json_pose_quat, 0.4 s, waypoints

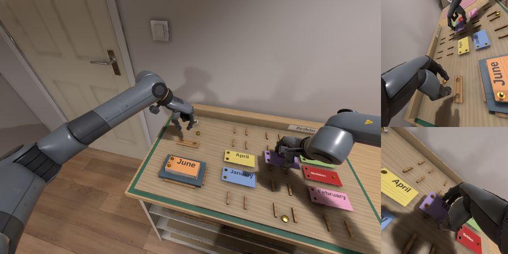R 496 -326 67, -1 1 -100, 98 -20 -1, 54, tips 17 12 123, 27 82 125, 6 82 124, -13 41 58. L 602 43 122, 0 0 -100, -28 96 0, 7, tips 17 -29 123, 25 -63 125, 6 -44 75, -13 -40 67. Base. Camera 133 2 558, 73 2 -68, 3 -100 0
{"right": {"position": [0.496, -0.326, 0.067], "rotation": [0.006, -0.773, -0.634, 0.001], "gripper": 0.054, "thumb": [0.017, 0.012, 0.123], "index": [0.027, 0.082, 0.125], "middle": [0.006, 0.082, 0.124], "ring": [-0.013, 0.041, 0.058]}, "left": {"position": [0.602, 0.043, 0.122], "rotation": [0.001, 0.139, -0.990, 0.000], "gripper": 0.007, "thumb": [0.017, -0.029, 0.123], "index": [0.025, -0.063, 0.125], "middle": [0.006, -0.044, 0.075], "ring": [-0.013, -0.040, 0.067]}, "base": [0.000, 0.000, 0.000]}

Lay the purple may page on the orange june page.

{"right": {"position": [0.487, -0.254, 0.089], "rotation": [0.006, -0.773, -0.634, 0.002], "gripper": 0.039, "thumb": [0.018, 0.022, 0.123], "index": [0.027, 0.077, 0.125], "middle": [0.006, 0.076, 0.123], "ring": [-0.013, 0.042, 0.056]}, "left": {"position": [0.602, 0.044, 0.122], "gripper": 0.008, "middle": [0.006, -0.044, 0.074], "ring": [-0.013, -0.040, 0.066]}, "base": [0.000, 0.000, -0.001]}
